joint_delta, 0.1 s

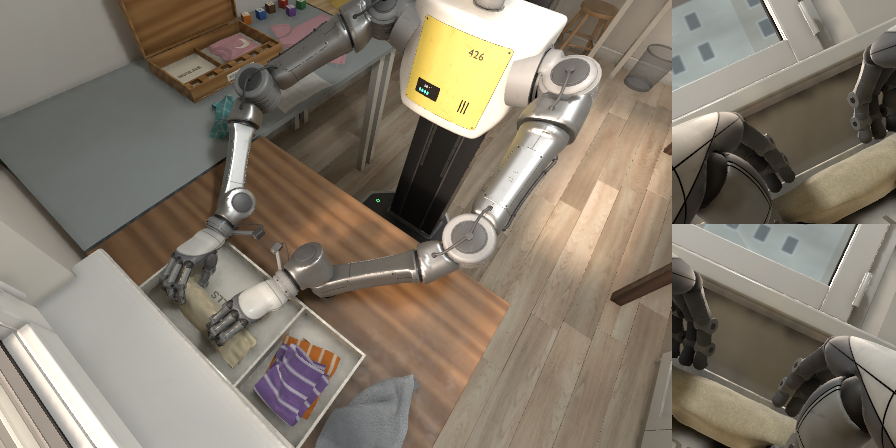R joints 54 40 -76 63 -47 -28 140, 864 -164 42, 66 24 -71, 74 0 68, 36, tips 14 24 134, 25 76 135, 7 77 135, -11 77 131. L joints 61 17 -81 52 -32 -39 127, 863 -50 40, 65 -24 -72, -74 0 -67, 37, tips 14 -24 134, 25 -77 135, 6 -77 135, -11 -78 131. Torso joints 679. Base. Camera 905 241 774, -46 -32 -83, -64 77 6

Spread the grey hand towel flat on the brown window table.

R490500511504467490516506t499496500i500504500m500504500r500504500 L494502502506471488514506t499504500i500496500m500496500r500496500 B500500500
